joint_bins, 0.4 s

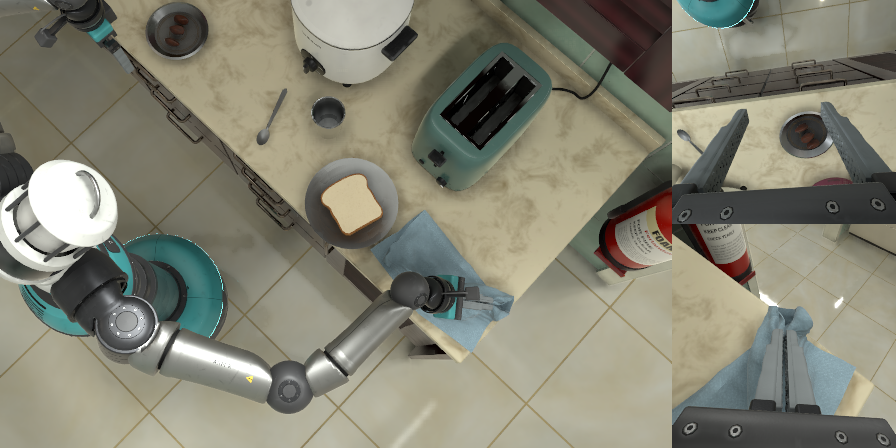R joints 70 67 -67 69 -138 60 63, 538 -589 860, 51 -55 -66, -77 -64 -7, 3. L joints 124 66 -96 110 -68 108 -133, 334 266 989, 0 0 -100, 0 100 0, 80. Torso joints 102. Camera 239 -454 2188, 14 14 -98, 72 -69 1

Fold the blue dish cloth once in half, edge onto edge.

127 102 126 90 120 113 122 0 128 128 128 128 128 128 128 255 128
